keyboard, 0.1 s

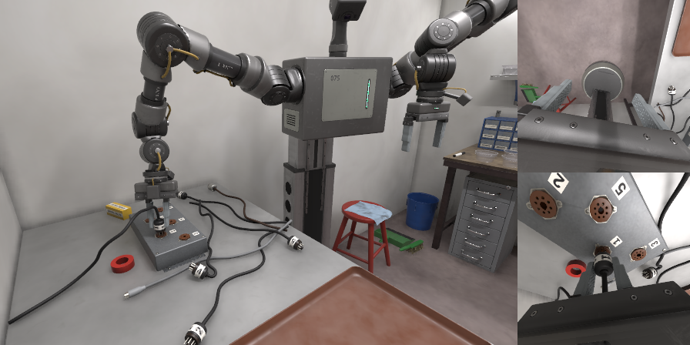R -298 393 714, 3 96 -26, 99 0 11, 30. L 470 194 785, 0 100 0, -94 0 -34, 110. Base. Camera 1283, -1 32 95, 100 2 0

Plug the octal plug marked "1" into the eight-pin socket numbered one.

R> f2 x30
